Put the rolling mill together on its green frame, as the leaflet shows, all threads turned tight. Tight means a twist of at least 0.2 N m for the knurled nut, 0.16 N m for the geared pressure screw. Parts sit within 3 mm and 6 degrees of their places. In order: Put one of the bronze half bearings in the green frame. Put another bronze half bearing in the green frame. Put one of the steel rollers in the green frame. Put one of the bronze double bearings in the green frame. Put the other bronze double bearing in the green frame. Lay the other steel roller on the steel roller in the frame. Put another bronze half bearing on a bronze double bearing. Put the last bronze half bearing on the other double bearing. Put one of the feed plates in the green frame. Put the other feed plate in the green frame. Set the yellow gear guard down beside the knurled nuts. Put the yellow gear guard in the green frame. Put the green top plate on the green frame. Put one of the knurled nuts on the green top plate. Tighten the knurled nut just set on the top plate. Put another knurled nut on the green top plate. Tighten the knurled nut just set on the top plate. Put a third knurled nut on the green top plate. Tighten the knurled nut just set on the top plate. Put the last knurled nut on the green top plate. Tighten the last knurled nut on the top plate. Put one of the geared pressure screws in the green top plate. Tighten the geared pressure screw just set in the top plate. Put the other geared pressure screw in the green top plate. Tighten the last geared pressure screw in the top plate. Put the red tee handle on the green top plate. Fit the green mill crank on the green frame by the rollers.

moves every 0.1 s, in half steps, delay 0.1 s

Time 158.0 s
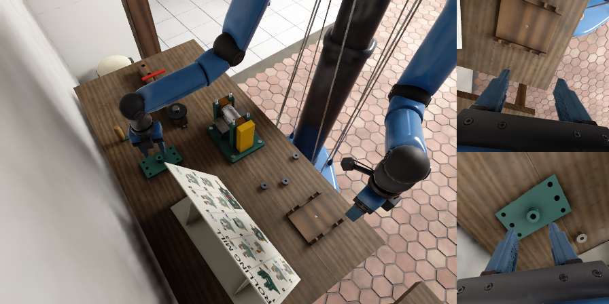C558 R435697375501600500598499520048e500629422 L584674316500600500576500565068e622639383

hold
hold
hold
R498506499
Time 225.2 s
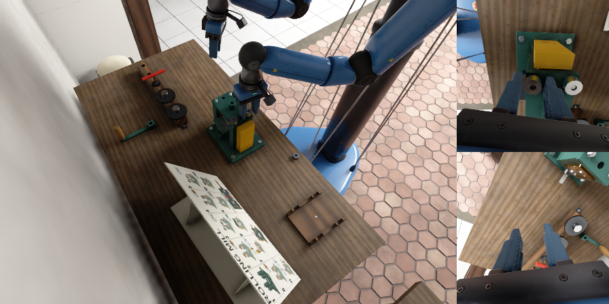C558 R486661457489599495478493403034e558635491 L514678400500600500415500448035e593633403

L500500500500386500500
L500500500500384500500
L500500500500386500500
L500500500500386500500
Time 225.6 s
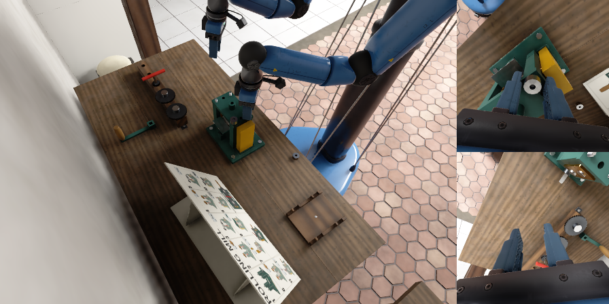C558 R486661457489599495478493403034e558635491 L514678401500600500485500401035e593633403

L500500500500386500500
L500498500500386500500
L500498500500386500500
L500500500500386500500
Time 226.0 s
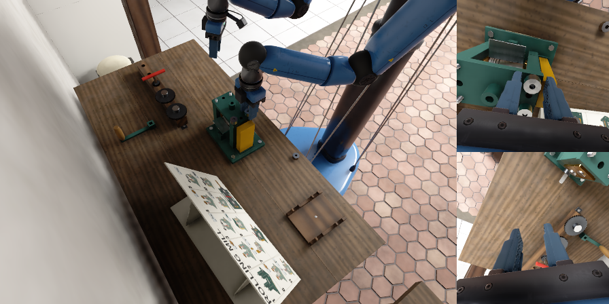C558 R486661457489599495478493403034e558635491 L514678401500600500566500425035e593633403

L502500501500386500500
L502498499500386500500
L500498500500386500500
L500500500500384500500
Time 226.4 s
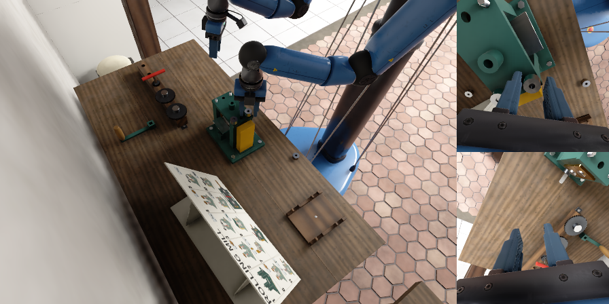C558 R486661457489599495478493403034e558635491 L514677401500600500600500502035e593633403

L500500500500386500500
L500500500500386500500
L500500500500394500465
L500500500500434500500
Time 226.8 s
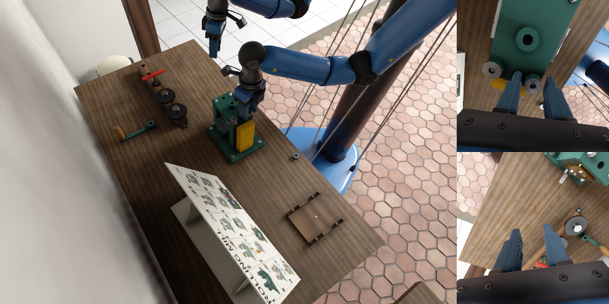C558 R485661457489599495478493403034e558635491 L514678401500600500563500578035e593633403

hold
L500498500500496500500
hold
hold
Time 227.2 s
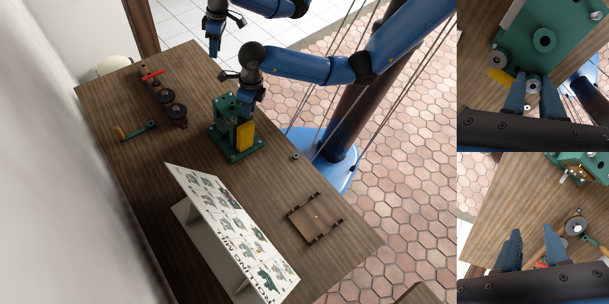C558 R486661457489599495478493403034e558635491 L514678401500600500547500589024e593633403

L500498500500508500500
L500498500500550500500
L500498500501592502500
L500498500501610502500
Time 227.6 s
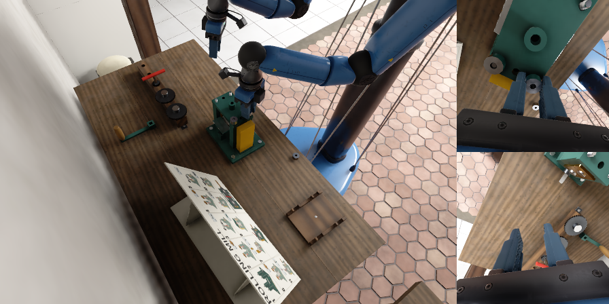C558 R485661457489599495478493403034e558635491 L514678401500600500568500574024e593633403

L500498500500614500500
L502498499500614500500
L502498501500614500500
L502498501500616500500
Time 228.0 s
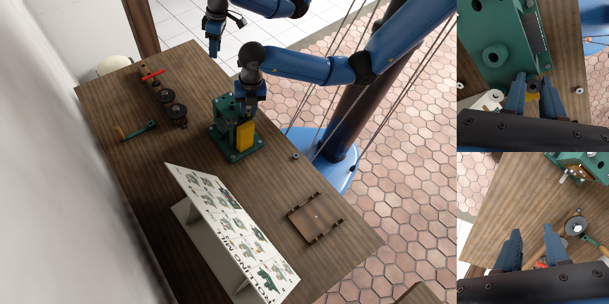C558 R485661457489599495478493403034e558635491 L514678401500600500600500496024e593633403

L502498501500616500500
L502498501500614500500
L502498501500614500500
L502498499500614500500
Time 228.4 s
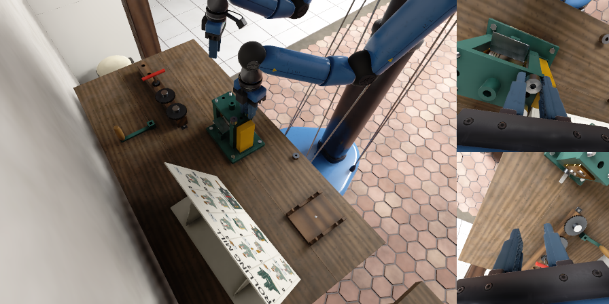C558 R485661457489599495478493403034e558635491 L514678401500600500561500421024e593633403

L502498499500614500500
L504498499500614500500
L504498499502616499500
L504498499502614499500
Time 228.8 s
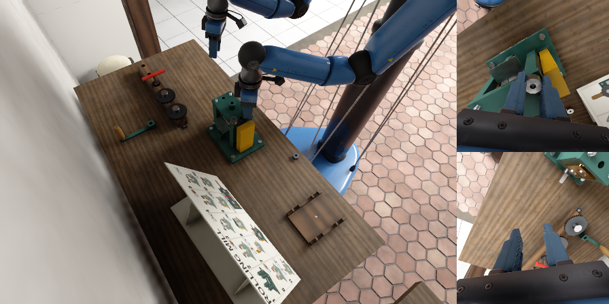C558 R485661457489599495478493403034e558635491 L514678401500600500479500402024e593633403

L504498499500614500500
L504498499500614500500
L502498499500614500500
L502498499500614500500
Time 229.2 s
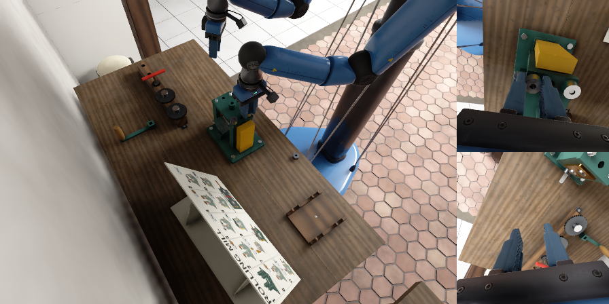C558 R485661457489599495478493403034e558635491 L514678401500600500412500453024e593633403

L501498498500614500500
L501498498500614500500
L501498498500616500500
L501498498500614500500
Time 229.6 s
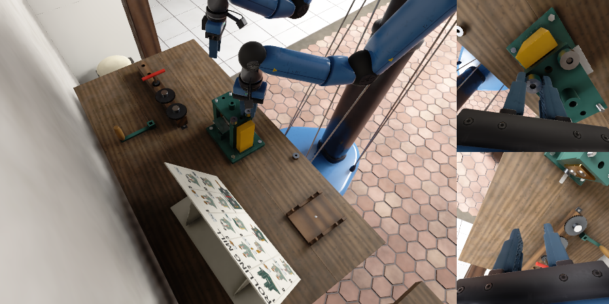C558 R485661457489599495478493403034e558635491 L514678401500600500407500538024e593633403

L501498498500606500511
L501498498500566500500
L501498498500522500500
hold
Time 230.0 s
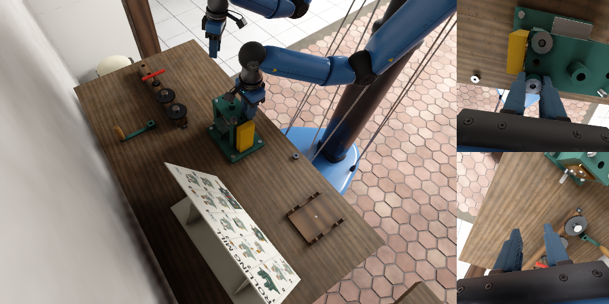C558 R485661457489599495478493403034e558635491 L514678401500600500447500585024e593633403

hold
L500500500500500500500
L501500502500492500500
L501500502500452500500
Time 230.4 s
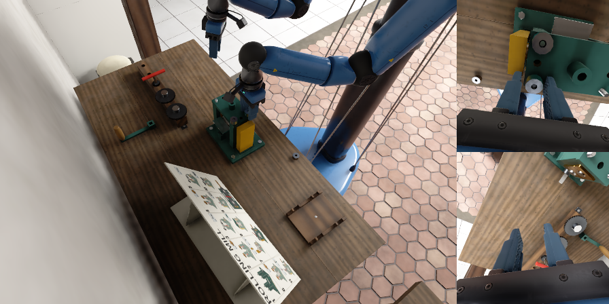C558 R486661457489599495478493403034e558635491 L514678400500600500446500584035e593633403

L500500500500408500500
L500500500500388500500
L500498500500386500500
L500498500500386500500
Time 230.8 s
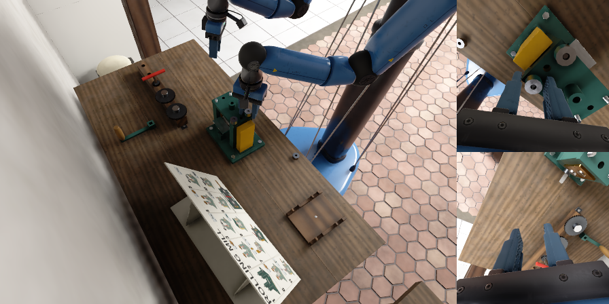C558 R485661457489599495478493403034e558635491 L514678401500600500405500532035e593633403

L500500500500386500500
L500500500500386500500
L502500499500386500500
L502498499500386500500
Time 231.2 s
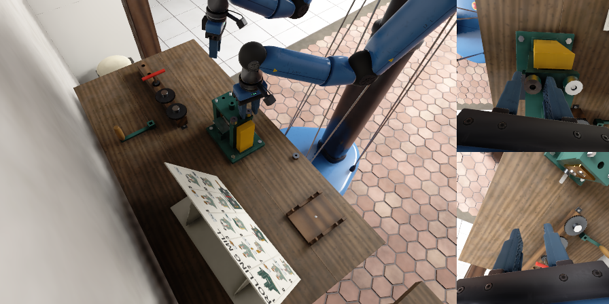C558 R486661457489599495478493403034e558635491 L514678401500600500415500448035e593633403

L501500502500386500500
L501500502500386500500
L500500500500386500500
L500498500500386500500
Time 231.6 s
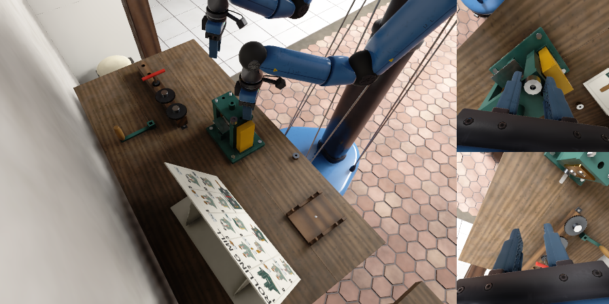C558 R486661457489599495478493403034e558635491 L514678401500600500485500401035e593633403

L500498500502384499500
L500500500502384499500
L500500500500386500500
L500498500500386500500
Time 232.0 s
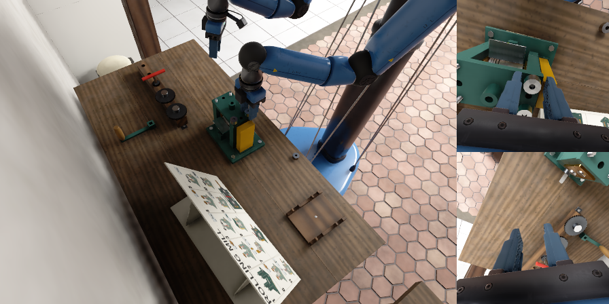C558 R486661457489599495478493403034e558635491 L514678401500600500566500425035e593633403

L500498500500386500500
L500500500500386500500
L500500500500386500500
L502500499500386500500
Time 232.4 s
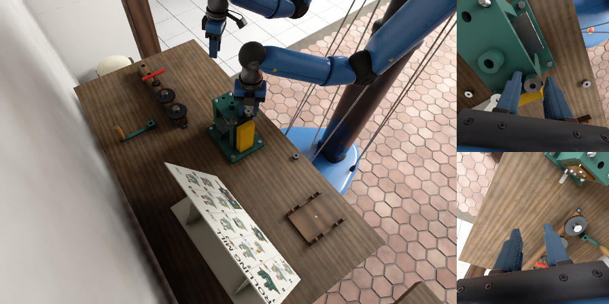C558 R486661457489599495478493403034e558635491 L514678401500600500600500503035e593633403

L502500499500386500500
L500500500500386500500
L501500502500394500465
L501498502500434500500
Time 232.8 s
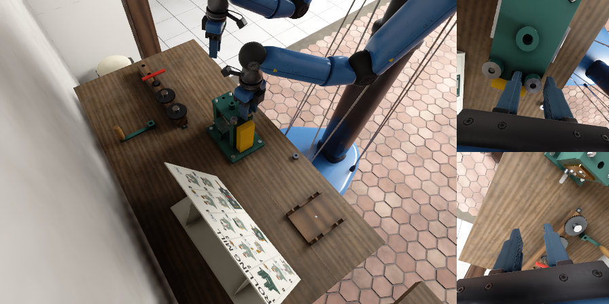C558 R486661457489599495478493403034e558635491 L514678401500600500563500578035e593633403

L500498500500476500500
hold
hold
hold
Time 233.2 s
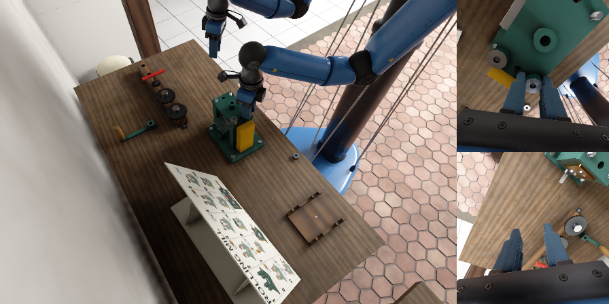C558 R486661457489599495478493403034e558635491 L514678401500600500546500589024e593633403

hold
hold
L500500500500550500500
L500500500500598500500
L500500500500612500500
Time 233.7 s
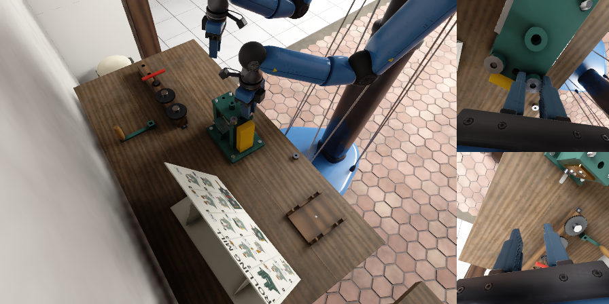C558 R486661457489599495478493403034e558635491 L514678401500600500568500574024e593633403

L500500500500614500500
L501500502500614500500
L502500501500614500500
L502500501500616500500
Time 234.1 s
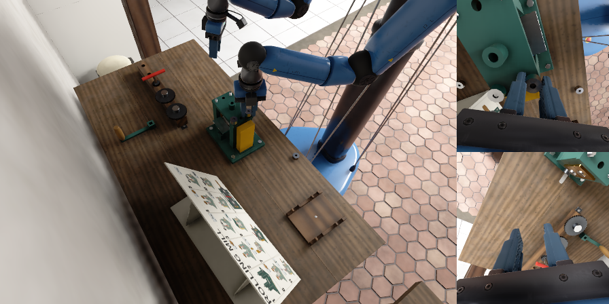C558 R485661457489599495478493403034e558635491 L514678401500600500600500497024e593633403

L502500501500616500500
L502500501500614500500
L502500501500614500500
L502500501500614500500
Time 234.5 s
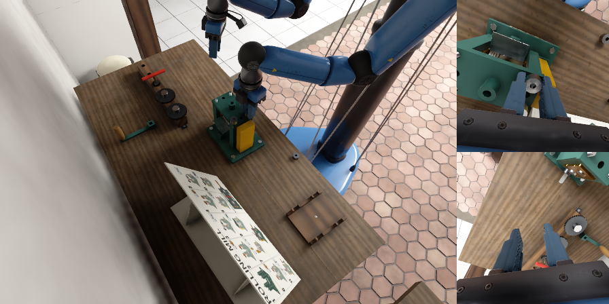C558 R485661457489599495478493403034e558635491 L514678401500600500561500421024e593633403

L504500501500614500500
L504500499500614500500
L504500499502614499500
L504500499500614500500
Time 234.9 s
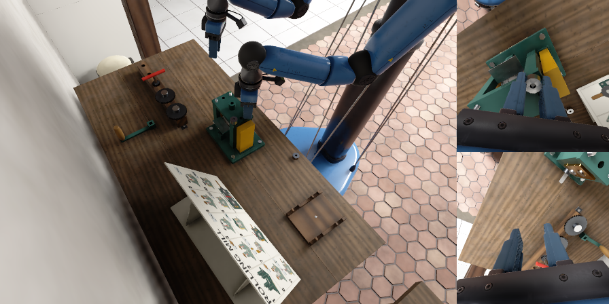C558 R485661457489599495478493403034e558635491 L514678401500600500479500402024e593633403

L504500499500616500500
L504500499500614500500
L504500499500614500500
L504500499500616500500
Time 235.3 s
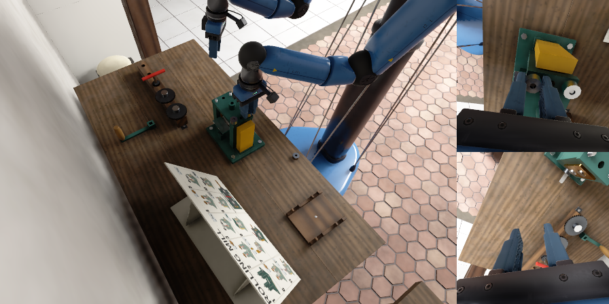C558 R485661457489599495478493403034e558635491 L514678401500600500412500453024e593633403

L501500498500614500500
L501500498500614500500
L501500498500614500500
L501500498500614500500
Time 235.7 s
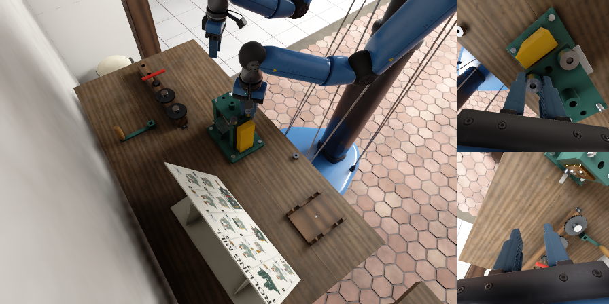C558 R486661457489599495478493403034e558635491 L514678401500600500407500538024e593633403

L501500498500606500511
L501500498500566500500
L501500498500524500500
hold
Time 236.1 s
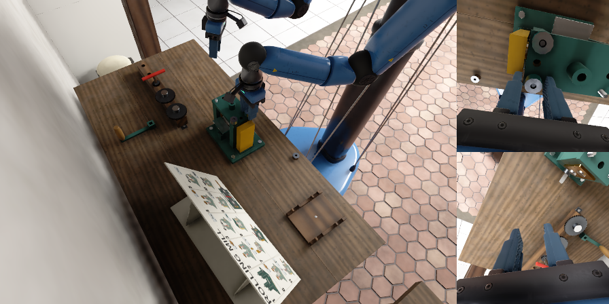C558 R486661457489599495478493403034e558635491 L514678401500600500447500585035e593633403

L500500500500492500500
L501498502500450500500
L501498502500408500500
L500500500500390500500
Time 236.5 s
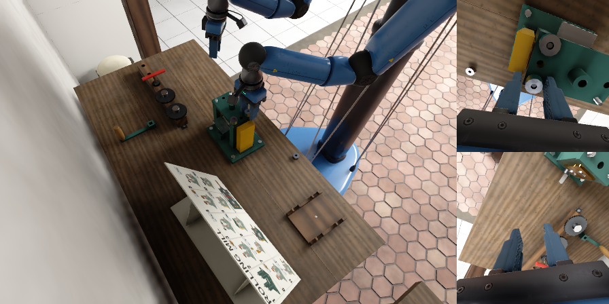C558 R486661457489599495478493403034e558635491 L515678401500600500427500569035e593633403

L500500500500386500500
L500500500500386500500
L500500500500386500500
L500500500500386500500
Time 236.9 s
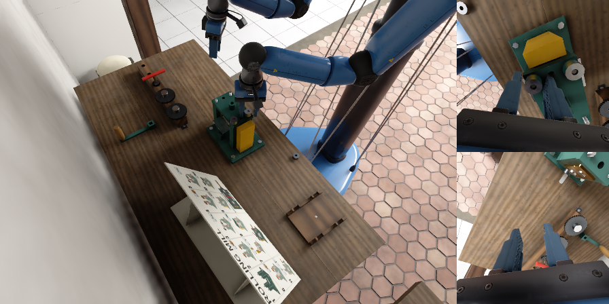C558 R486661457489599495478493403034e558635491 L514678401500600500401500489035e593633403

L500498500500384500500
L500498500499384498500
L500500500499386498500
L500500500500386500500
